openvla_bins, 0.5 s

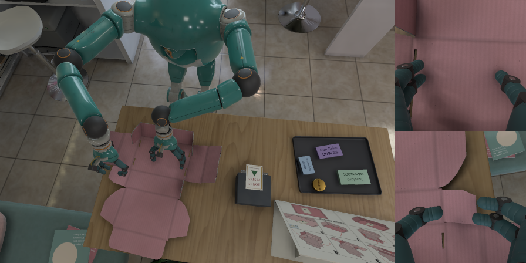R -327 161 847, -2 75 67, -97 -17 16, 42, tips 0 -32 130, 12 30 130, -12 23 129. L -120 123 894, -1 75 66, -97 -15 16, 106, tips 0 62 145, 12 -61 147, -12 -61 147. Base. Camera 891, -5 -37 -93

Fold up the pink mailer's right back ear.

118 135 153 162 153 110 91 128 128 128 128 128 128 128 134 130 128 128 128 128 128 128 217 128 128 128 128 128 128 128 128 128 128 128 128
